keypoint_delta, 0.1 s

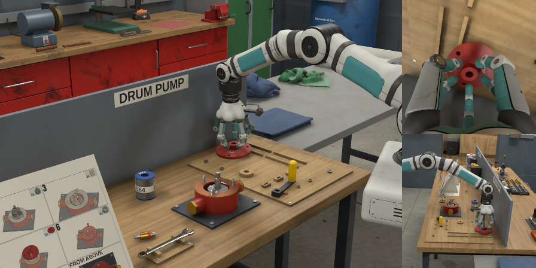R 106 722 1861, 7 100 7, -98 8 -17, 52, tips 0 -34 147, 32 -10 146, 20 27 147, -20 27 146, -32 -10 147. Base. Camera 1613, 0 35 94, 100 1 0

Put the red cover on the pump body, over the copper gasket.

R501510501504499501495500499t500500500i501500500m500500500r499501501l500500500 B500500500
